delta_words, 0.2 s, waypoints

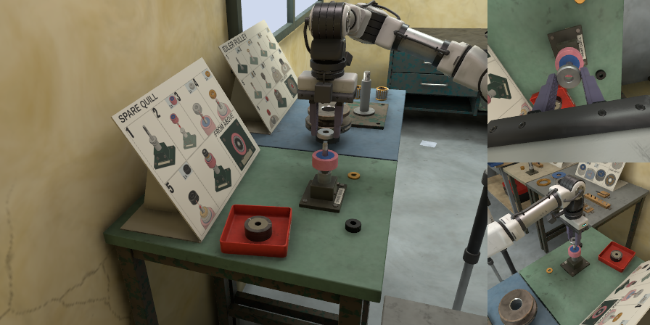R 152 376 826, 0 100 0, 93 0 -37, 37. Camera 545, -3 47 88, 100 6 0

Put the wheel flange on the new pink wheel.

R right 1 down 11 near 1 tipaway 0 close 10
